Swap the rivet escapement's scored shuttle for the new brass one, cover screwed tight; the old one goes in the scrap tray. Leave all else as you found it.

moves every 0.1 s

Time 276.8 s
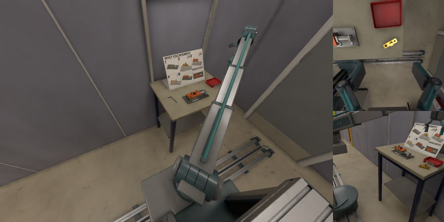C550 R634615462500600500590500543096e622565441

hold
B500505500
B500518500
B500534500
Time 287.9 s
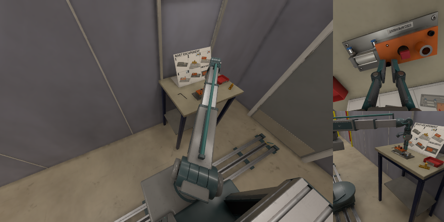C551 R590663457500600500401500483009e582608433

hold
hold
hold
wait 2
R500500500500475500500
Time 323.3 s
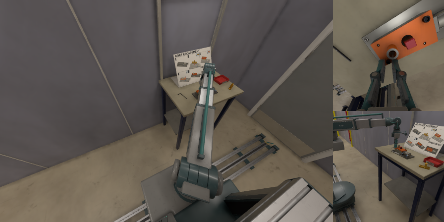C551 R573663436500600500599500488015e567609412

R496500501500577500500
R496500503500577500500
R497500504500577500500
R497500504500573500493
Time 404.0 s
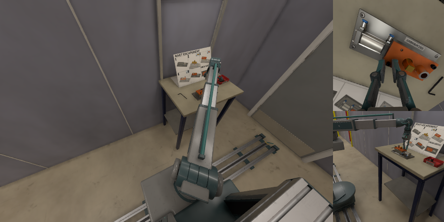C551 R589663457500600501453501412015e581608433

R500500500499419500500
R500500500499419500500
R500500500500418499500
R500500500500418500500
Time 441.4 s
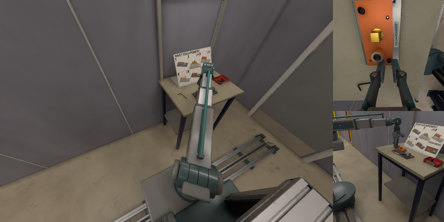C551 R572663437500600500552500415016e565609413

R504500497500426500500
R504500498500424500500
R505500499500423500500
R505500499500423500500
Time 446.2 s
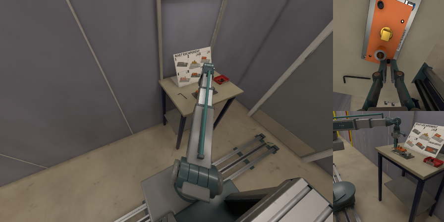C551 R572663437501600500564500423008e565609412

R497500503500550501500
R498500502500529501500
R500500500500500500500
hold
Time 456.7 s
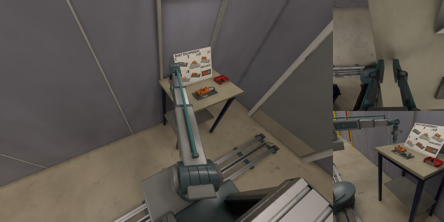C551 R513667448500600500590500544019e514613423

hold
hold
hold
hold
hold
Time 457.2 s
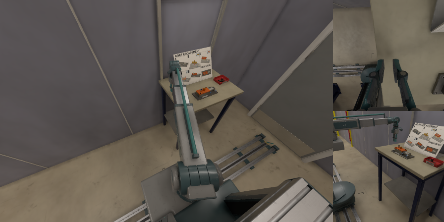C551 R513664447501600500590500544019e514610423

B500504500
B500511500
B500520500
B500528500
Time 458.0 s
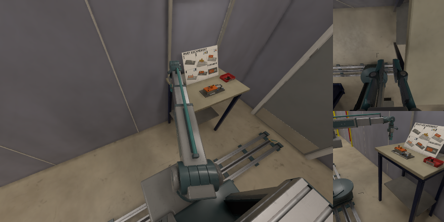C551 R512662445500600500590500543019e516608422

B499559500
B499563500
B500566500
B500568500
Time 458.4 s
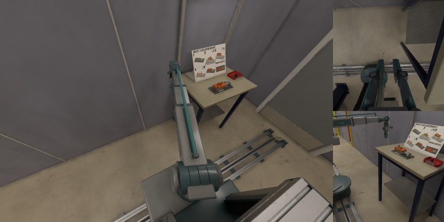C551 R510664445500600500590500543019e515610422

B500570500
B500571500
B499571500
B499569500
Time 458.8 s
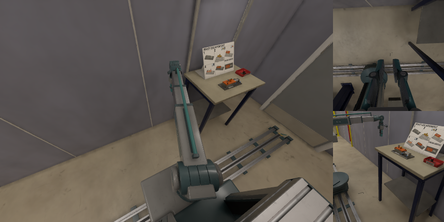C550 R508661446501600500590500543019e513606423

B500567500
B500564500
B499560500
B499556500
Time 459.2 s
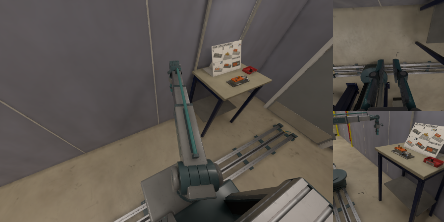C551 R516666444501600500590499543019e520612421

B500550500
B500544500
B500538500
B500531500
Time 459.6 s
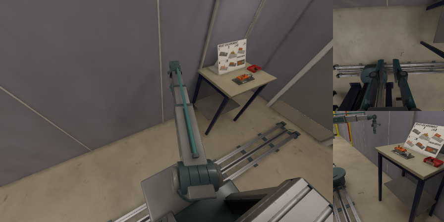C550 R516658445501600500590499543019e519604421

B500523500
B500515500
B500507500
hold
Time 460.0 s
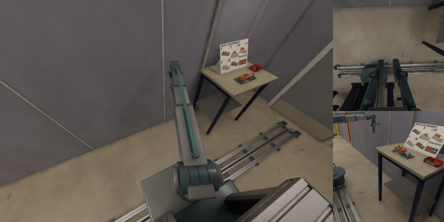C550 R517663451501600500590499543019e519609427

hold
hold
R500502500
R500507500e499507500
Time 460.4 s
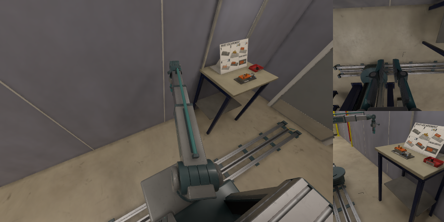C550 R513663448501600500590500544019e515609424

R500512500e500512500
R500517500e500517500
R500521500e500521500
R500526500e500526500
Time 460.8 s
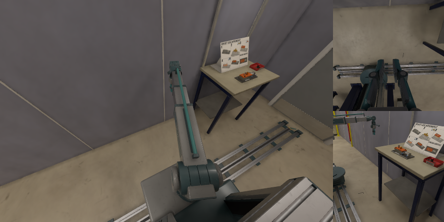C551 R511665448501600500590500543019e513609423

R500531500e500530499
R500533500e500533500
R500533500e499532499
R500531500e499531499
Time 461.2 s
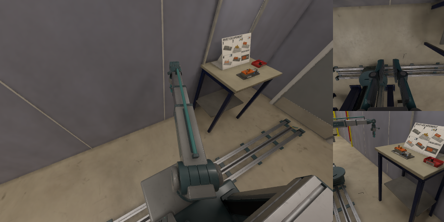C551 R512670440501600500591500542019e513614415

R500530500e500530500
R500530500e500530500
R500530500e500530500
R500530500e500530500
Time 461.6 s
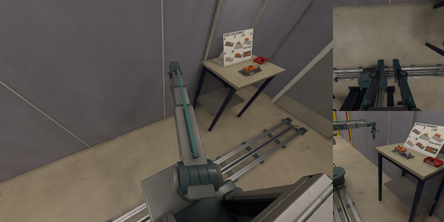C551 R516667446501600500590500544019e517611421

R500530500e500530500
R500530500e500530500
R500529500e500529500
R500528500e500528500
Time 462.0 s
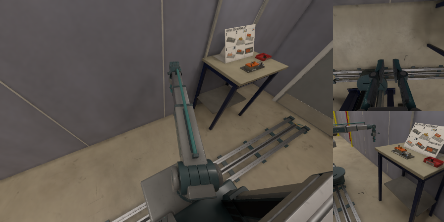C550 R517665446501600500590500544019e519609422

R500527500e500527500
R500526500e500526500
R500526500e500526500
R500526500e500526500
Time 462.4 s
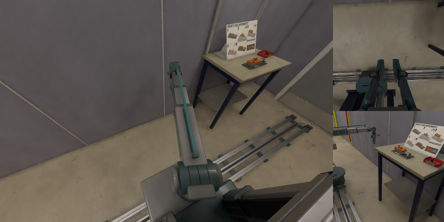C551 R514665445501600500591500542019e516609420

R500526500e500526500
R500526500e500526500
R500526500e500526500
R500527500e500527500
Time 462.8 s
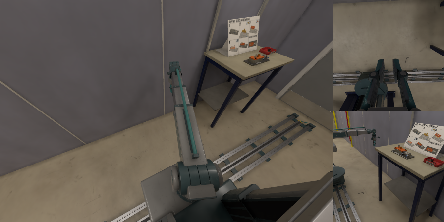C551 R515666447501600500590500543019e517610422

R500528500e500528500
R500528500e500528500
R500527500e500528500
R500528500e500528500
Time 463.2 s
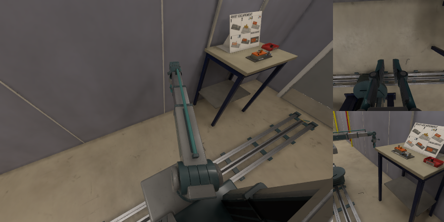C550 R515664449501600500589500545019e517608424

R500528500e500528500
R500528500e500528500
R500528500e500528500
R500527500e500528500
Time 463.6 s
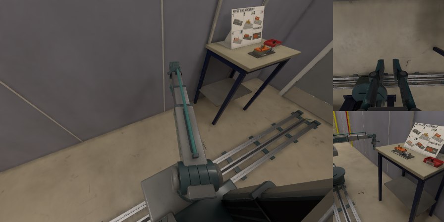C550 R514664447501600500590500543019e516609422

R500527500e500527500
R500525500e500525500
R500521500e500522500
R500517500e500518500
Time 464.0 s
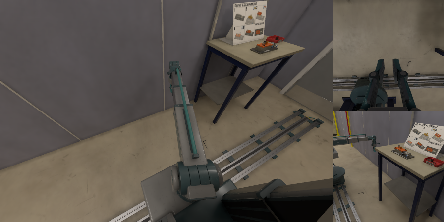C551 R512670445501600500590500543019e513614421

R500512500
hold
hold
hold
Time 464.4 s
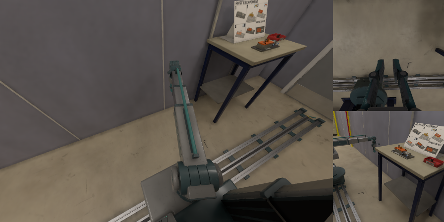C550 R512665451501600500590500544019e514610427

hold
hold
R509511494500510500500
R519522487500520500500
R531534479500531500500
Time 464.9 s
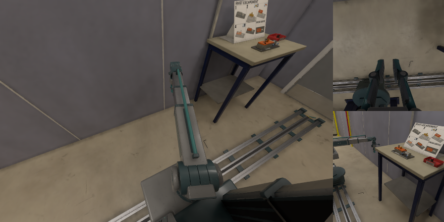C550 R515667450501600500593500536019e516613425

R538542474500538500500
R542546471500543500500
R543548470500545500500
R544548470501546500500
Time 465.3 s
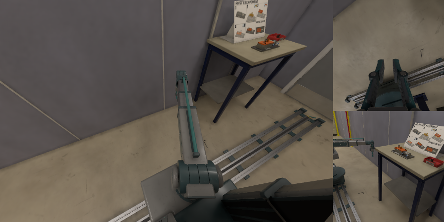C550 R527681442500600500600500492019e527625417

R544548470501546500500
R544549470500546500500
R544549470500546500500
R544549471500546499500
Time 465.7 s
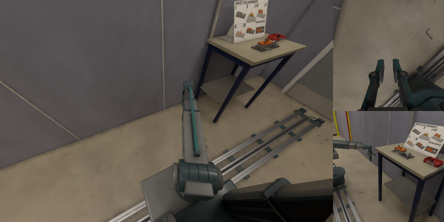C550 R540695433500600500587500450019e539638407

R544549470500546499500
R544549470500546499500
R544548470500546500500
R544548470500546500500
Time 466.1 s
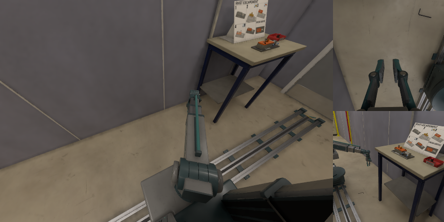C550 R556713423500600500545500411019e551651399

R544548470500546500500
R544549470500546500500
R544549470500546500500
R544549470500546499500
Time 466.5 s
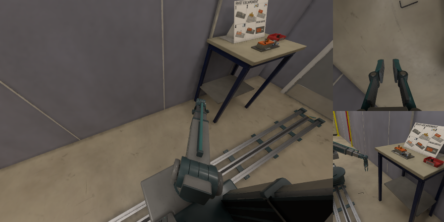C550 R568726415500600500502500400019e563664391

R544548470500546499500
R544548470500546499500
R544548470500546500500
R544549470500546500500
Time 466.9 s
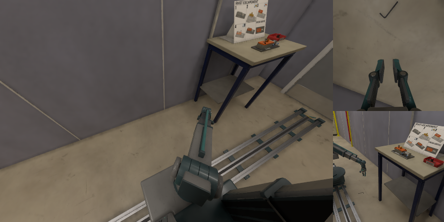C550 R584744404500600500448500415019e575677383

R544549470500546500500
R544549470500546500500
R543549470500545499500
R540552473500541499500
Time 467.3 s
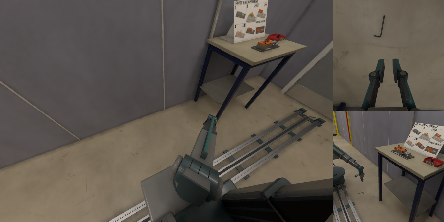C550 R598760394500600500413500451019e587691375

R535555477500536499500
R525558484500526500500
R515559489499516500500
R507555494499508500500
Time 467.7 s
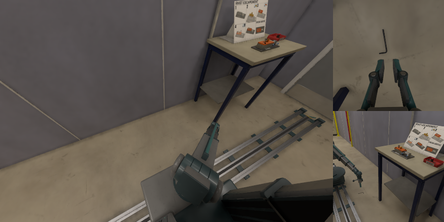C550 R607778388500600500402500482019e596707371

R503548497
R501532499
hold
R500506500
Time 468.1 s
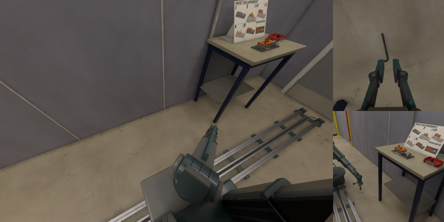C550 R608790388500600500401500485019e597718372

hold
hold
hold
R501510501500497500497
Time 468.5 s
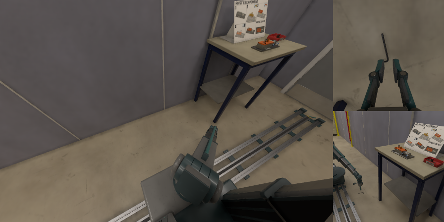C550 R608791388500600500401500485019e597718372

R502518501500495500500
R500500500500500500500
hold
hold
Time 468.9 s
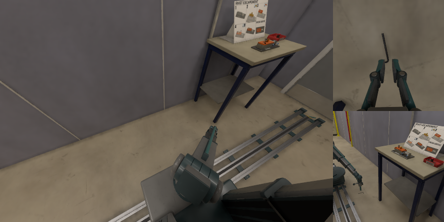C550 R608792388500600500401500484016e597720372

hold
hold
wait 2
R500499500e499500500
Re499500500
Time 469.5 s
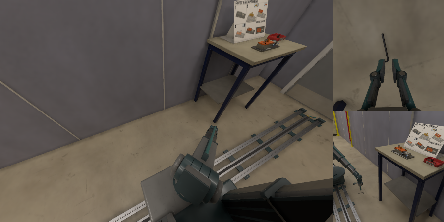C550 R608791388500600500401500485016e597719372

Re500500500
Re499501500
Re499502499
Re499502499
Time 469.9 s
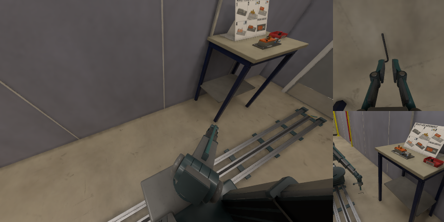C550 R609784384500600500401500485016e597712368

Re499502499
Re500502499
Re500503498
Re499503499
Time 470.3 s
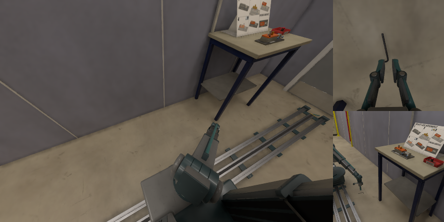C551 R606781386500600500401500486016e594710370

Re498504498
Re499503499
R500500500e500502499
R500501500e500503499
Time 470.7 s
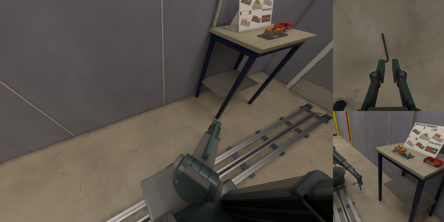C550 R606768385500600500401500484016e594698367

R500501500
Re500502500
hold
hold
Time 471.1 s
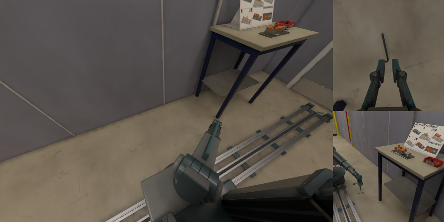C550 R610762387500600500401500485016e598693369

hold
hold
R501510500500497500500
R502519501500495500500
R503528501500493500500
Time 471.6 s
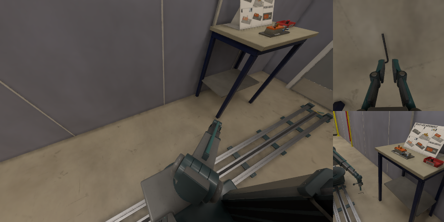C550 R611763387500600500401500484016e598694369

R504531501500492500500
R504531501500491500500
R503529500500492500500
R502520500500494500500
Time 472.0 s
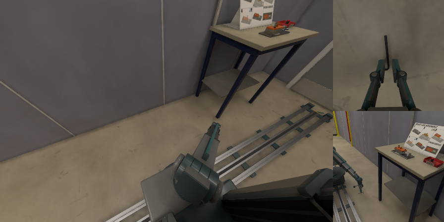C550 R612773387500600500403500475016e599703370

hold
hold
hold
hold
R500503500
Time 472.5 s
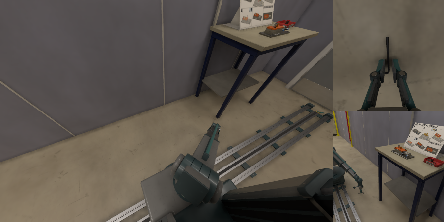C550 R612777387500600500404500471016e600705370

R500506500
R500508500
R500508500
hold
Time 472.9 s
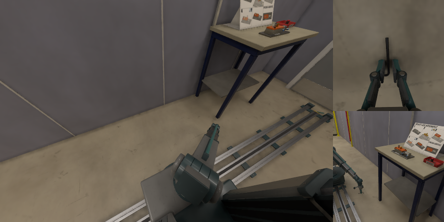C550 R612778387500600500404500472016e600707370

hold
R500502500
R500502500500500500492
hold
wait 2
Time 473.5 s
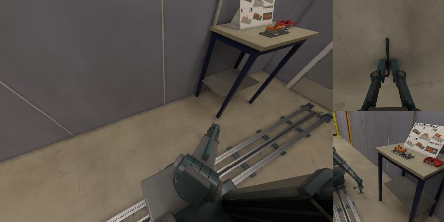C550 R612779387500600500404500472010e600708370

R501502501500500500496
hold
hold
hold
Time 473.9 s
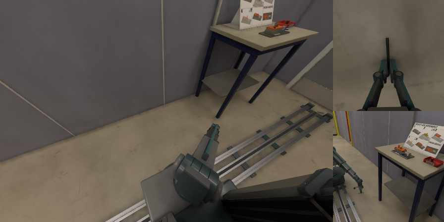C550 R612779387500600500404500471005e600708371

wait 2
R500498500
R500494500
R500491500
R500488500
R500488500
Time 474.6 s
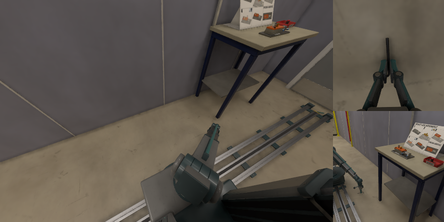C550 R612777387500600500404500472005e600706370

R500489500
R500492500
hold
hold
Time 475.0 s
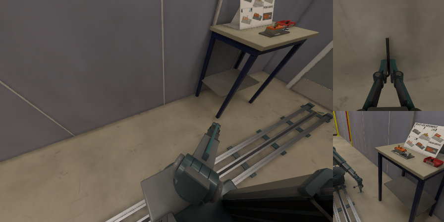C550 R612774387500600500404500472005e600703370

hold
hold
R500485500
R500470500
R498454501
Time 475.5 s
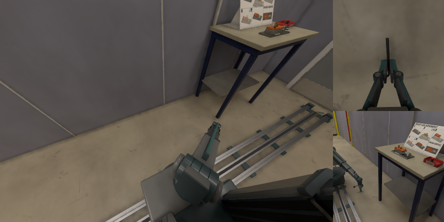C550 R612770387500600500404500472005e600700370

R496446502
R491441507500499500500
R485439511500498500500
R477438517500497500500
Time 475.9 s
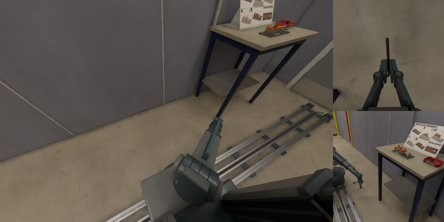C550 R611755388500600500404500471005e597684371

R472438520500496500500
R468439523500496500500
R467439524500496500500
R467440524500496500500
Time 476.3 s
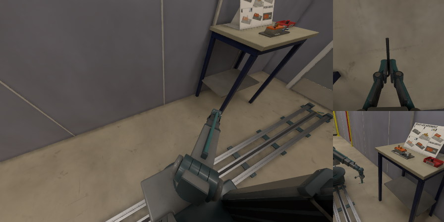C550 R601732395500600500406500467005e588667375

R467439524501495500500
R467439524501495500500
R466439525501495500500
R466440525500496500500
